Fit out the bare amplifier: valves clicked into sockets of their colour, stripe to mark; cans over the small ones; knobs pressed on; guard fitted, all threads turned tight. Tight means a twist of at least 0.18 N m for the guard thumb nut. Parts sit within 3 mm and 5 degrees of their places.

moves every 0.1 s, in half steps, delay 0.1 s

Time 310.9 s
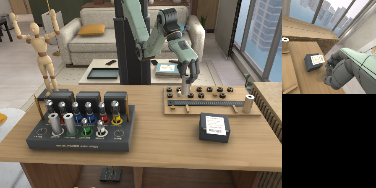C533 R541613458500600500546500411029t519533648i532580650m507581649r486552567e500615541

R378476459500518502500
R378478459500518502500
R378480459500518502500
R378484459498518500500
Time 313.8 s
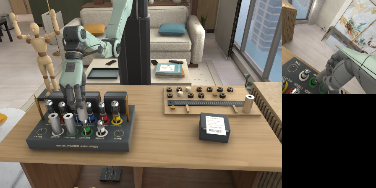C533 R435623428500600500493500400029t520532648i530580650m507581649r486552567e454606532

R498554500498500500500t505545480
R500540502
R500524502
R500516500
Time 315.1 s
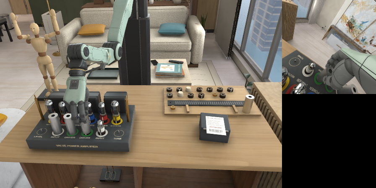C533 R435640429501600499493499400029t519532648i530580650m507581649r486552567e455612537

R500522500
R500522502
R502528502
R500534500
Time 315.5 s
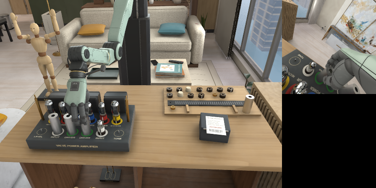C533 R435641429500600498493498400029t519533648i530580650m507581649r486552567e455612538

R500540500t506546479i497476491m500479491
R500542502
R500542502
R500544500
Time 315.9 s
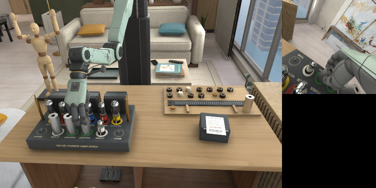C533 R435642429500600497493497400029t519532648i530580649m507580648r486552567e455613538

R500546502
R500536502
R500520502
R500506502
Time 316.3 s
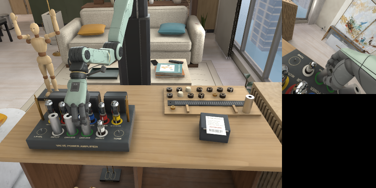C533 R435642428500600497493497400029t519532648i530579649m507580648r486552567e455613538

R500494502
R500488502
hold
hold
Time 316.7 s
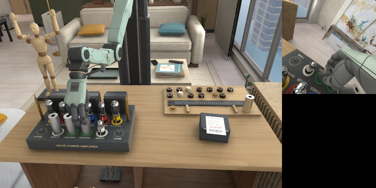C533 R435642428501600499493499400029t519532648i530580649m507580648r486552567e455613538

R500492502t504537486i498482495m500484494
R500496502t501513497i499494499m500494499
Rt500499500i499500500m500499500
Ri499500500m500500499
Ri500500499m500500499
Rt500500499i500500499m500500499
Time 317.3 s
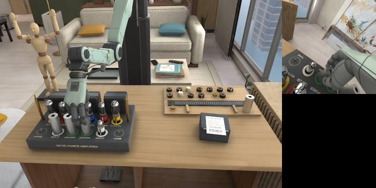C533 R435641428501600499493499400033t519529649i530582650m507582649r486552567e455612538

R500494502t500498500i500502500m500502500
R502476502t500493500i500507500m501507500r500498504
R509456502i500508501m501508501r500499506
R534448510500494500500t501497500i500505500r500499506
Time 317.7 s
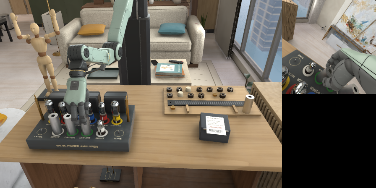C533 R436639429501600499493499400040t519527648i530585649m507586649r486551568e455612537

R565448518500490500500i500501500m500501501r500499506
R592452525502488500500i500498500m500498500r500498505
R614456531502484500500t500501500m500497500r500498505
R623462533502482500500
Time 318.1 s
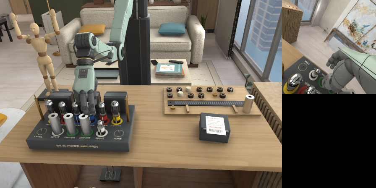C533 R448628432501600499499499400047t520524648i530589650m508590650r487549577e460612537

R623468533504482499500
R625476533504484499500
R628486532502484500500
R630494530502484500500
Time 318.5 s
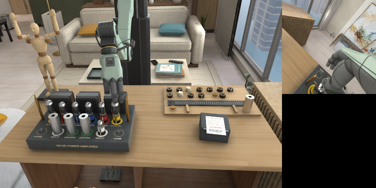C533 R475620439500600500512500401045t520524648i530588650m508588650r487548580e471615537

R628498528500486500500
R628500530500486500500
R628502530502486498500
R628506530502486498500
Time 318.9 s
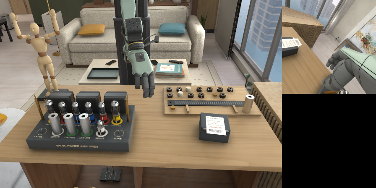C533 R504620445499600500523500403045t520524648i530588650m508588650r487548580e484617540

R626508531500486500500
R626508529500486500500
R626508531500486498500
R626508531500486498500
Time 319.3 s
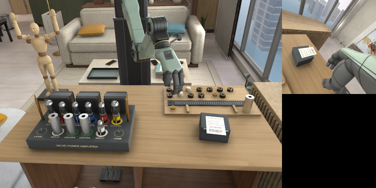C533 R532621452499600500533500405045t520524648i530588650m508588650r487548580e497617543

R626510531500486498500
R626512531500484498500
R626516531500484498500
R626518531500486500500
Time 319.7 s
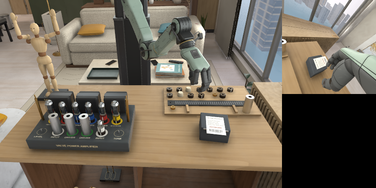C533 R560624458500600500543500410045t520524648i530588650m508588650r487548580e509615546

R624520531500486500500
R624522529500486498500
R624528529500486498500
R622530529498486498500
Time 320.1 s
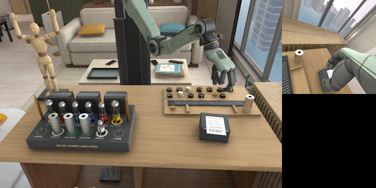C533 R588628465499600501553501415045t520524648i530588650m508588650r487548580e522610548

R620534530498486498500
R613540527499486496500
R605544525499486496500
R577544518
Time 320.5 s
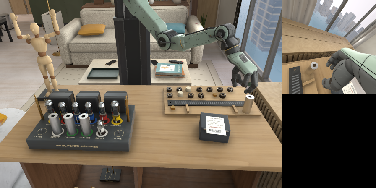C533 R614636471499600501562501421045t520524648i530588650m508588650r487548580e534602550

R547542509498496498500
R519528502
R502510500500498498500
hold
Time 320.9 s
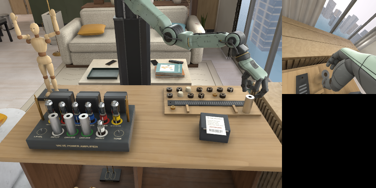C533 R627645474499600500565501424045t520524648i530588650m508588650r487548580e540596551

hold
hold
hold
R498500498
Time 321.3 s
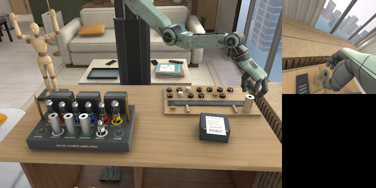C533 R626645474500600500566500425045t520524648i530588650m508588650r487548580e540597551

hold
R498498498
hold
hold
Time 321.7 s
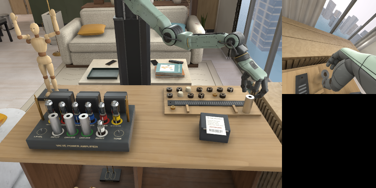C533 R626645474500600500566500425045t520524648i530588650m508588650r487548580e540597551

R500516500
R500534500i500499500m500499500
R498540500t500503500i500496500m500496500
R500534498i500496500m500496500
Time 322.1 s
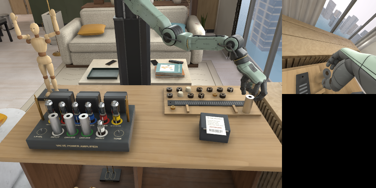C533 R626649474500600500566501425044t520524648i530587650m508587650r487548580e539597551

R500524500t500504500i500496500m500496500
R500514500t500503500i500496500m500496500
R498508500t500503500i500496500m500496500
Rt500499500i500496500m500496500
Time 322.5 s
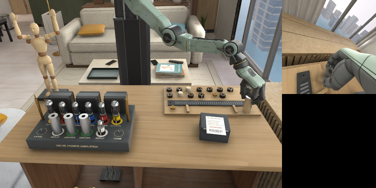C533 R626654474500600500566500425035t520528648i530582650m508582650r487548580e539597551

Rt500507499i500497499m500497499
Rt502527493i499489497m500489496r500501497
Rt505544484i498481494m499482492r500500496
Rt505546480i497478492m499479490
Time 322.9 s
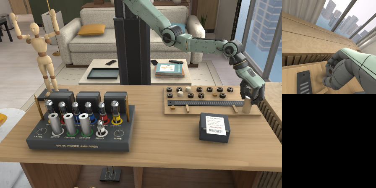C533 R626654474500600500566500425031t520530648i531580650m508580649r486549578e539598551

R500496500t505546480i497476492m499476490r500500497
R496482499i496475492r500500497
R487466496500502500500r500500497
R459456490500508500500i496475491m500476489r500501497
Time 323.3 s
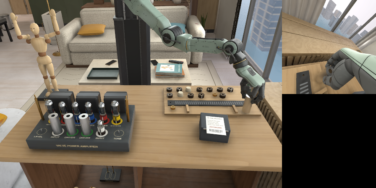C533 R625652473500600500565500424029t520532648i531580650m507580650r487549574e539598551

R431452481500510500500r500501497
R405454474500514500500
R388454469502516500500r500501497
R380458468502516502500
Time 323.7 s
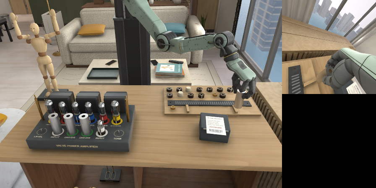C533 R609642469501600500558499419029t520532648i530580650m507580650r487550570e532605552

R379462466502518502500
R379468466502518502500r500502499
R377472465500518502500
R375476463500518502500
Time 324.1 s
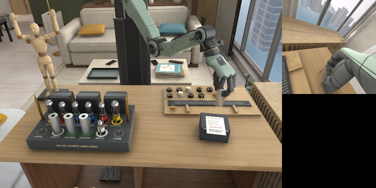C533 R582634462501600500547500412029t520532648i530580650m507580650r486552568e520613550

R375478463500518502500
R375480465500518502500
R375480465500518502500
R373482466500518502500
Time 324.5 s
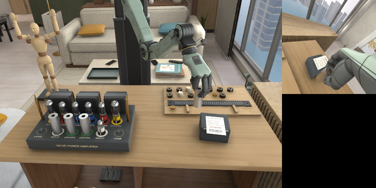C533 R555629455501600500535499406029t520532648i530580650m507580650r486552568e508617547

R373482466502518502500
R375482465500518502500
R375482465500518502500
R375484467500518502500
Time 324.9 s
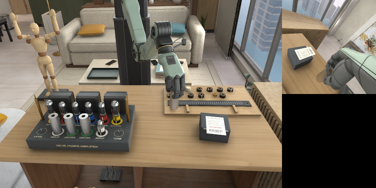C533 R527625447500600500522500402029t520532648i530580650m507580650r486552568e497617543

R377484465500518500500
R377486467500518500500
R375486467500518502500
R375484465500518502500
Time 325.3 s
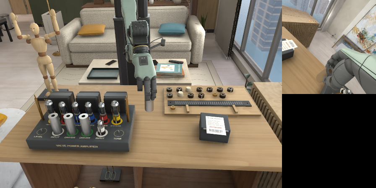C533 R500622440501600500508500400029t520532648i530580650m507580650r486552568e486616539

R375486465498518500500
R375488467498518500500
R377488467500518502500
R384494468500516502500
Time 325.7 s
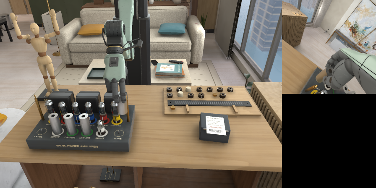C533 R472619433501600500494500400029t520532648i530580650m507580650r486552568e473611534

R395502472498514502500
R427516480498512500500
R459526490
R485522497498502502500
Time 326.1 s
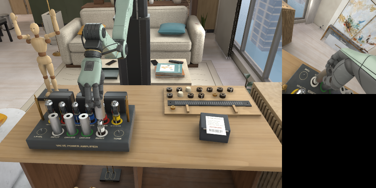C533 R452621428501600501485501401029t520532648i530580650m507580650r486552568e464607531

hold
hold
hold
Rt504546480
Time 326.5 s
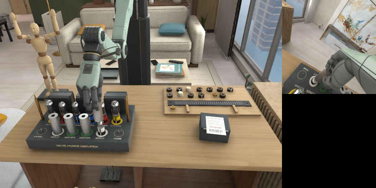C533 R451623427500600500484500401029t520532648i530580650m507580650r486552568e463608532

hold
hold
hold
hold
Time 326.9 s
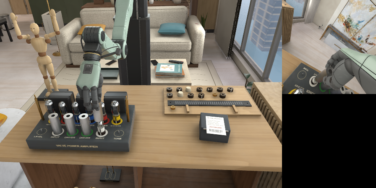C533 R451623427500600500484500401028t519532648i530579650m507580649r486552568e463608532

R502524500498500500500
R504548499496500503500
R504558499
R502552500
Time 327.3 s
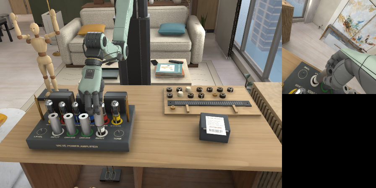C533 R452630427499600499485498401028t519532648i530579650m507580649r486552568e464610534

R500538500
R498524500
R498516500
R500516500
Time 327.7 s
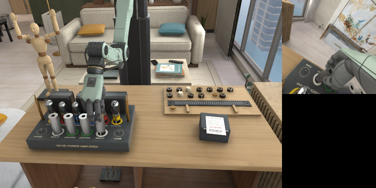C533 R452637427499600499484498401028t519532648i530579650m507580649r486552568e465613537

hold
hold
hold
R500510502
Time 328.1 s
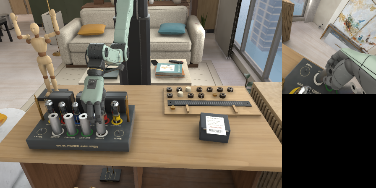C533 R452639427499600498484498401028t519532648i530579650m507580649r486552568e465614537

R500520502
R500522500
R500520500
R500524500
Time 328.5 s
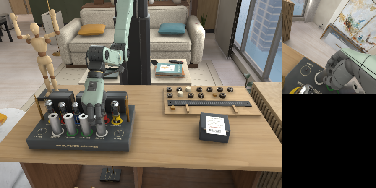C533 R452641427499600498484498401028t518532648i530579650m507580649r486552568e465615538

R500532500
R500536500
R500540500t507546480m500477490
R500542502
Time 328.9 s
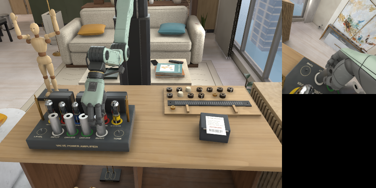C533 R452642427498600497484497401028t518532648i530578649m507579649r486552568e465615538

R500542502
R500544502
R500542502
R500528502
R500512502
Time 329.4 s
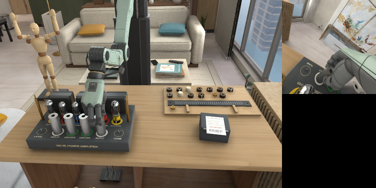C533 R452642427498600496484496401028t519532648i530578649m508579649r486552568e465615539

R500500502
R500490502
R500488502
hold
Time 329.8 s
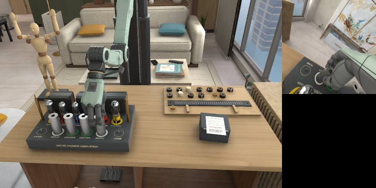C533 R452642427499600498484498401028t519532648i530578649m508580649r486552568e465615538

hold
R502492502t503525493i499488497m499488496
R502496502t499500500i500499500m500499500
Rt500499500i500501500m500501500
hold
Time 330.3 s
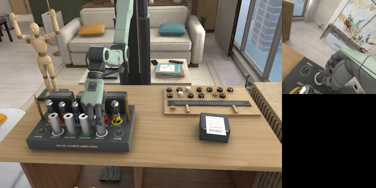C533 R452642427499600498484498401032t519529649i531579650m508581650r486552568e465615538

Rt500501499i499500499m500500499
Rt500500499i499500499m500500499
Rt500496500i500504500m500504500r500500501
R500494500t501496500i500505500r500498504
R500476502t501498500m501504500r500497507
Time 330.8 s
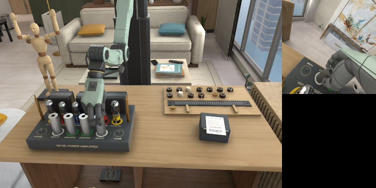C533 R452641427499600498484498401038t519527648i530583649m508585650r486552568e465615538

R505456505t501501500i500501500m501500500r500497508
R527446523500494500500m500498500r500499506
R553444543500486500500t500502500r500499504
R575446563500482500500r500500503
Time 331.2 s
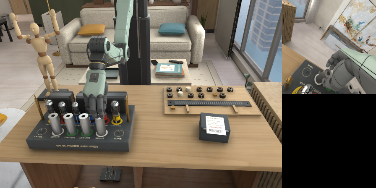C533 R456632430499600498488498401040t520526648i530585649m508585650r487549577e466614537

R590450574500478500500
R597456581500476502500
R600466583500476502500
R598486585502476500500
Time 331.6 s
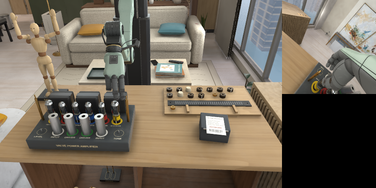C533 R476621446498600496504496400039t520527648i530585649m508584650r487549580e472620543

R599504589504474499500
R597522589506474499500
R593534590506476499500
R593542590506476499500
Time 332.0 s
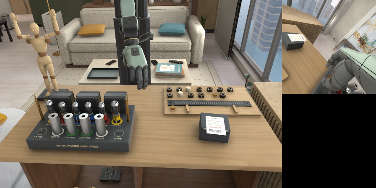C533 R497623465498600496522497403039t520527648i530585649m508584650r487549580e480627553

R592544588504476499500
R591546588504476497500
R591546588504476497500
R590546586504478499500
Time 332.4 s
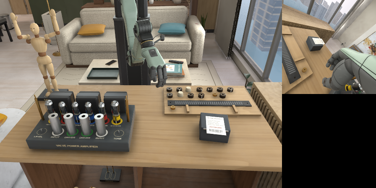C533 R517632485499600498539498408039t520527648i530585649m508584650r487549580e485635568

R590546586504478499500
R592548586504476497500
R590548586502476498500
R588548587502476498500
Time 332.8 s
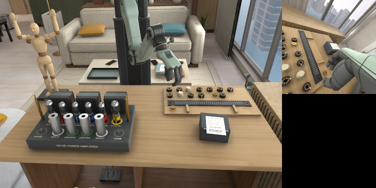C533 R537642503499600499554500416039t520527648i530585649m508584650r487549580e488640583

R588550585502478498500
R587554581502478498500
R582556576502480498500
R558554556502486498500
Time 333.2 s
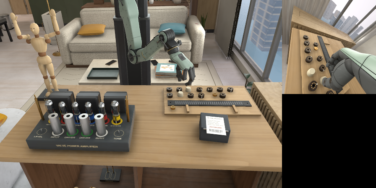C533 R556653522499600499568500426039t520527648i530585649m508584650r487549580e487643595

R533546532502490498500
R515528513
hold
hold
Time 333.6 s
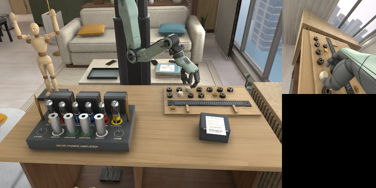C533 R563661528500600500572500431039t520527648i530585649m508584650r487549580e485644600

hold
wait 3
R498500500
hold
hold
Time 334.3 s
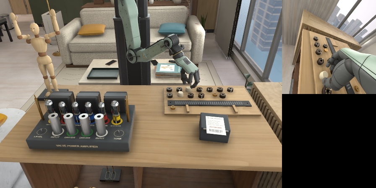C533 R563661528500600500572500430039t520527648i530585649m508584650r487549580e484644600

hold
R500512498
R500526498
R500530500
